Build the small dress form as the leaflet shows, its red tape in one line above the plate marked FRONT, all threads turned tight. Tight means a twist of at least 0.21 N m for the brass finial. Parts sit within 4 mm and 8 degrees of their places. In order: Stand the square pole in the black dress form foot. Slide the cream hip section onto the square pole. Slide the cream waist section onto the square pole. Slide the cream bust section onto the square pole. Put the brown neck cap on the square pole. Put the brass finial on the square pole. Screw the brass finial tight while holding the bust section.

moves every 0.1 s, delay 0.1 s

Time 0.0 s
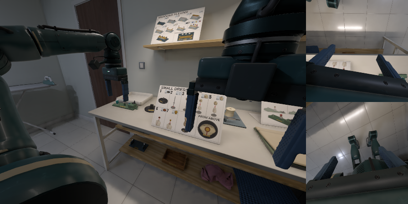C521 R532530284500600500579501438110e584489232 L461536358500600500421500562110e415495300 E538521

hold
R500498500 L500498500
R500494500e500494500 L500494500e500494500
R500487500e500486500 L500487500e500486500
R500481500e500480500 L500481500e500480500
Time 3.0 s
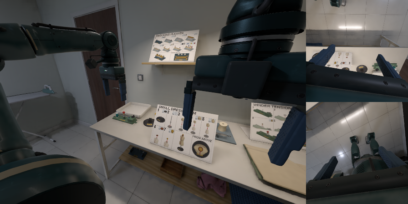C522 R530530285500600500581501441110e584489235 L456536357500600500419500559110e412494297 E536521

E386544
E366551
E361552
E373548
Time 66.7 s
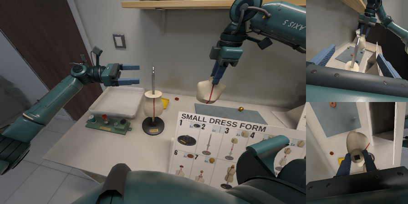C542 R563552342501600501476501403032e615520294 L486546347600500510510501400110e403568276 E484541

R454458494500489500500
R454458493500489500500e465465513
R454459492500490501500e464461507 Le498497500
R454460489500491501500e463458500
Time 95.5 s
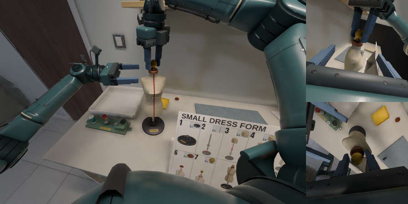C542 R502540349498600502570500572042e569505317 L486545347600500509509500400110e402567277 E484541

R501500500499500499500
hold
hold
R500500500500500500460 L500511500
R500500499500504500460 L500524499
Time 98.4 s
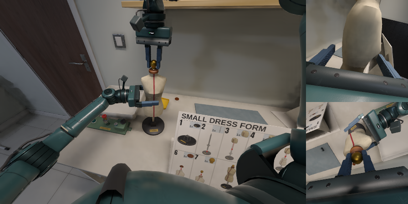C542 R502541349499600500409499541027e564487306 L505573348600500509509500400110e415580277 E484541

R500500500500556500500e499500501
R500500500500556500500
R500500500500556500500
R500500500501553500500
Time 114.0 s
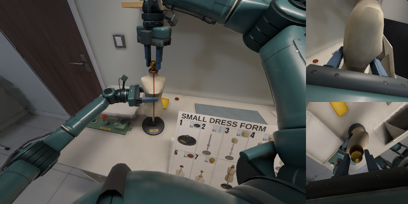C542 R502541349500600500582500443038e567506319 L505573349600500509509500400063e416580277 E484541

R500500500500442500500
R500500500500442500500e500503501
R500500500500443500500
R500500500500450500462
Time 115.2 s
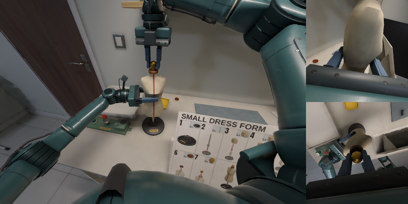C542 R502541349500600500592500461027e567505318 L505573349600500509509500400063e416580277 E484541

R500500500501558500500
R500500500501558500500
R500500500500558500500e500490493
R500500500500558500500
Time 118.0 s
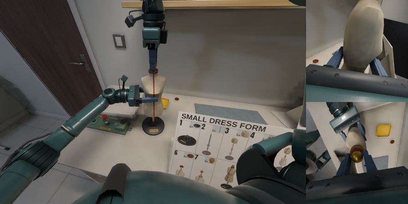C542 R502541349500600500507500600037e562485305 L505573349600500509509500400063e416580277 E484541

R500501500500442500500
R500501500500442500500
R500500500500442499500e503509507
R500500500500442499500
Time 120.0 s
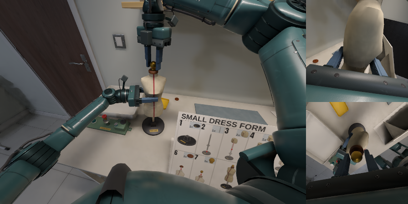C542 R502541349500600500582500443038e567507319 L505573349600500509509500400063e416580277 E484541

R499499500500442500500
R499499500500442500500e499503502
R500501500500442500500
R500500500500450500462
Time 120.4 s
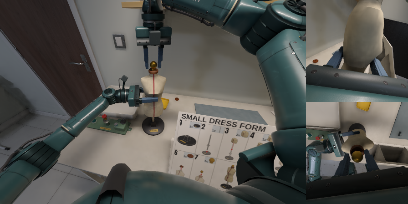C542 R502541349500600500597500523038e567508319 L505573349600500509509500400063e416580277 E484541

R500500500500488500500e500498499
R500500500500529500500e501486493
R500500499500551500500
R500500500500555500500e500488494
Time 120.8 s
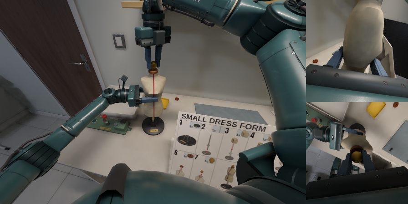C542 R502541349500600500586500551028e567506319 L505573348600500509509500400063e416580277 E484541

R500500500500555500500
R500500500500555500500
R500500499500555500500
R500500500500555500500e500490494
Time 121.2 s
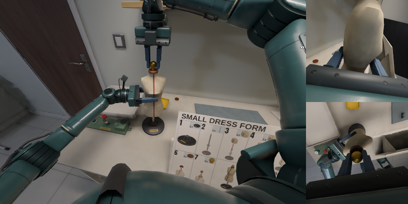C542 R502541349500600500597500475027e567503317 L505573348600500509509500400063e416580277 E484541

R500500500500555500500
R500500500500555500500
R500500500500555500500e499491494
R500500500500555500500
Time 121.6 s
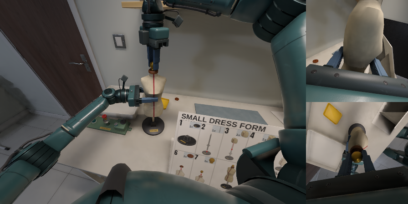C542 R502541349500600500541500409027e567499315 L505573349600500509509500400063e416580277 E484541

R500500500501555500500
R500500500501555500500e499489492
R500500500501555500500
R500500500501555500500
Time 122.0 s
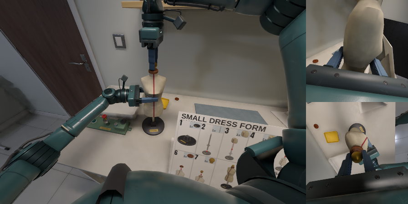C542 R502541349500600500464500407027e566495312 L505573348600500509509500400063e416580277 E484541

R500500500501556500500
R501500500500556500500
R501500500500556500500 L500500501500499500500
R500500500500555500500
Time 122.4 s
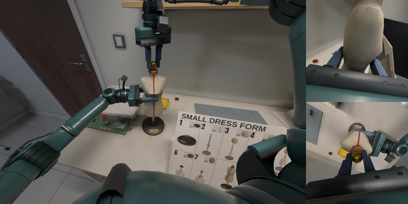C542 R502541349499600500408499461027e565491309 L505573348600500508508500400063e416580277 E484541

R500500500500555500500
R500500500500556500500
R500500500500556500500e498497498
R500500500500556499500e499500500
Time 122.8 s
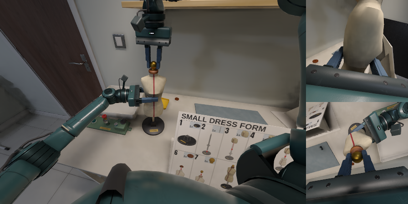C542 R502541349499600500407499537027e563487306 L505573349600500509509500400063e416580277 E484541

R501500501500556499500e500501501
R501500500500556500500
R501500500501556500500
R501500500501555500500
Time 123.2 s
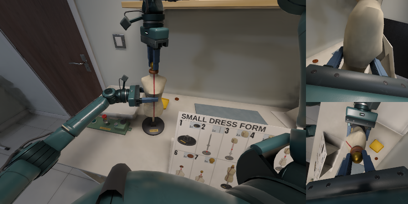C542 R502541349500600500453500588027e563487306 L505573349600500508508500400063e416580278 E484541

R500500500500546500500
R500500500500534500500
R500500500500521500500
R500500500500512500500
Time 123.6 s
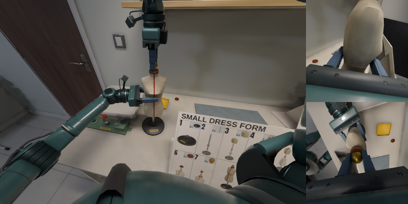C542 R502541349500600500520500598028e561484303 L505573348600500508508500400063e416580278 E484541

R500500500500507500500
R500500500500505500500
R500500500500503500500
R500500500500502500500
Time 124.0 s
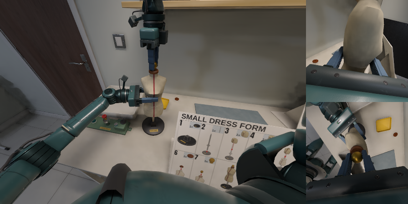C542 R502541349500600500537500593028e560483302 L505573349600500509509500400063e416580277 E484541

hold
hold
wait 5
R501500499500500500517
hold
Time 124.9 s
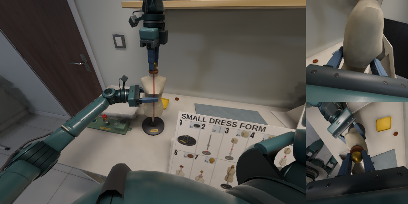C542 R502541349500600500538500592028e560483302 L505573349600500509509500400063e416580277 E484541

R500500500
hold
hold
hold
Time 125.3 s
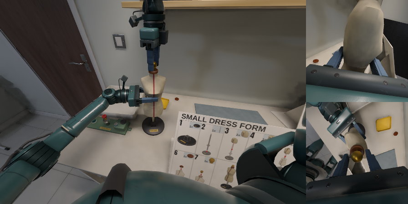C542 R502541349500600500538500592045e560483302 L505573349600500509509499400063e416580277 E484541

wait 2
R500499500500482500490
R500498499500463500500
R500498500500453500500
R500499500500451500500
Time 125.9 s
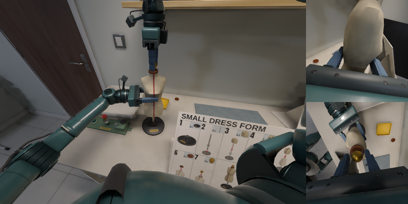C542 R502540349500600500514500599036e561484303 L505573349600500509509500400063e416580277 E484541

R500498500500450500500
R500498499500450500500e504508506
R500498500500449500500
R500499500500449499500
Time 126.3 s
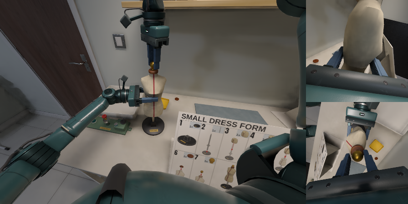C542 R502540348500600500453500588035e564488307 L505573349600500509509500400063e416580277 E484541

R500499500500452500500
R500499499500458500466
R500499499500474500500
R500499500500490500500
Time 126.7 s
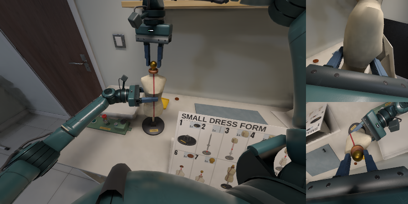C542 R502539348500600500407500536034e566492310 L505573349600500509509500400063e416580277 E484541

hold
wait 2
R500500500
R500502500
R500504500
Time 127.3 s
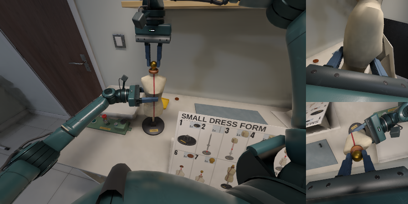C542 R502539348500600500402500522027e566493310 L505573349600500509509500400063e416580277 E484541

R500507500
R500509500
hold
hold
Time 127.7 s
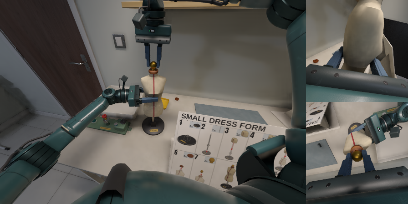C542 R502539349499600501402499521027e566493311 L505573349600500509509500400063e416580278 E484541

hold
R501509501499523499500e498495497
R501509501499547499500
R501507501499558500500
R501505500499559499500
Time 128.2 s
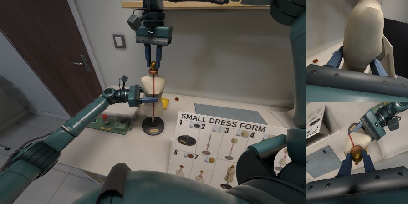C542 R502540349499600501413499550028e566491309 L505573349600500509509500400063e416580278 E484541

R501504500500560499500
R500504500500560500500e492487489
R501503500500559500500
R501503501500556499500 L499499501
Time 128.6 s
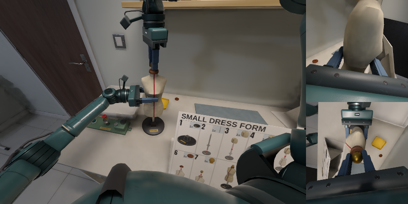C542 R502541348500600501468499595028e563486305 L505573348600500508508500400063e416580278 E484541

R501503501500537499500
hold
R501502500500504500500
hold
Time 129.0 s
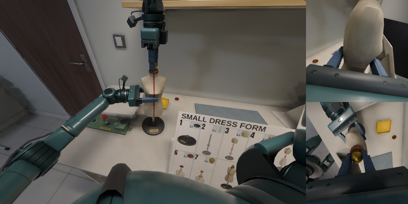C542 R502541349500600500530500595028e561483303 L505573349600500509509500400063e416580277 E484541

hold
R500502500500500500517
hold
hold
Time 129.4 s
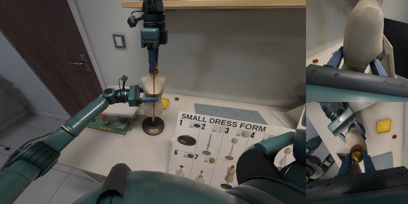C542 R502541348500600500530500595032e561483302 L505573349600500509509500400063e416580277 E484541

hold
hold
hold
L500499500500500500540
L500499500500500500540
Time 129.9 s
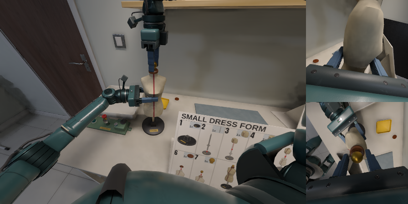C542 R502542349500600500531500595045e561483302 L505573349600500509509500400063e416580277 E484541

L500500500500500500540
L500502499500500500537
R500500500
hold
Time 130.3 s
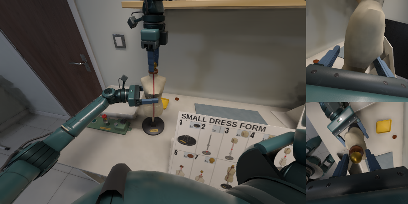C542 R502541349500600500531500595045e561483303 L505573349600500509509500400091e416580277 E484541

hold
hold
hold
hold
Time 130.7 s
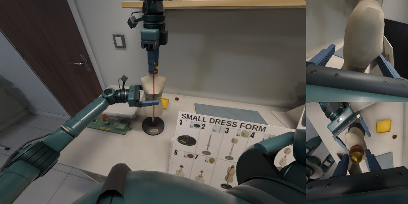C542 R502541348500600500531500595045e561483302 L505573349600500509509500400110e416580277 E484541

hold
hold
hold
hold
